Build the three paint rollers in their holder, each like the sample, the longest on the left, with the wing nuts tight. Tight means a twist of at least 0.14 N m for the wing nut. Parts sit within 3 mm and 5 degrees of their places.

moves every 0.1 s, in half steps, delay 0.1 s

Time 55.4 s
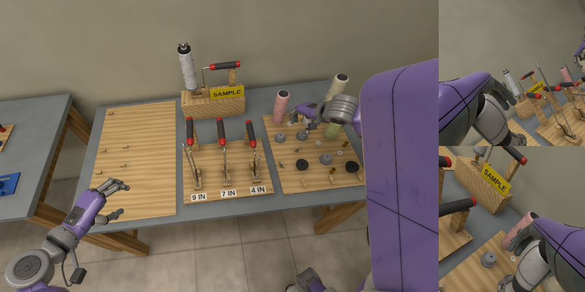C557 R565670379500600500463500593051t515514624i523580626m507579625r490540566e642634326 L426642302531580551480558421051t515486624i524420625m506421625r490460566e447628201

R500470498e485492483 L498470500e524518534
R500490498498500500500e485506483 L500490500498500500500e523526536
R500506498e490514490 Le515524524
Re495512497
L500496500
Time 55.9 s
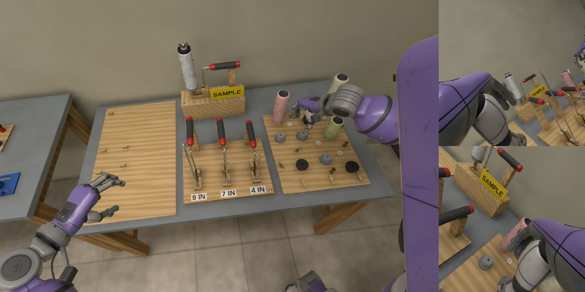C557 R565665379500600499463501593051t515514624i523580626m507579625r490540566e639635323 L426638302531581550481557420051t515486624i524420625m506421625r490460566e451633207

hold
hold
Rt500499500i500502500m500498500
Rt500493501i498509501m499485493
Rt500483501i495518500m498471477
Rt500478499i494519499m499469459
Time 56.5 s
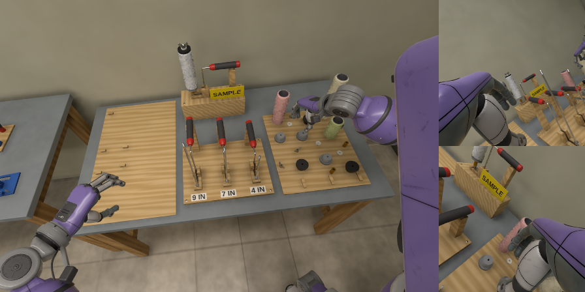C557 R565665379500600499463501593052t515512625i523583626m506574624r490540566e639635323 L426637302531581550480557420051t515486624i524420625m506421625r490460566e451633207

Rt500482498i494516497m502481459
Rm501493478
Rm500499491
Rm500500496
Rt501500500i500499500
